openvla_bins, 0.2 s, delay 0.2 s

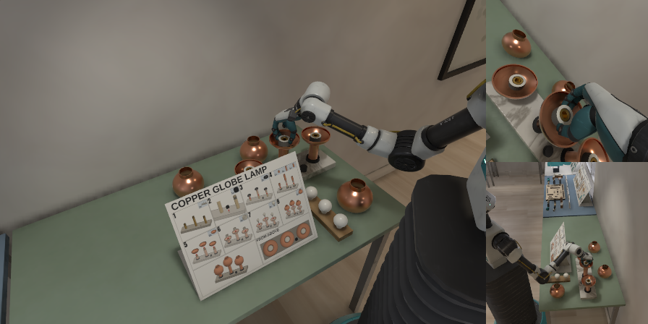R 151 -87 1135, 5 77 63, -75 -39 54, 35, tips 15 20 124, 24 70 126, 6 70 125, -10 40 59, -21 40 53. Base. Camera 857, -5 -77 -64

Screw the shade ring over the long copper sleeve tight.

128 128 128 133 198 187 54 128 128 128 128 128 128 128 128 128 128 129 127 128 129 127 128 128 128
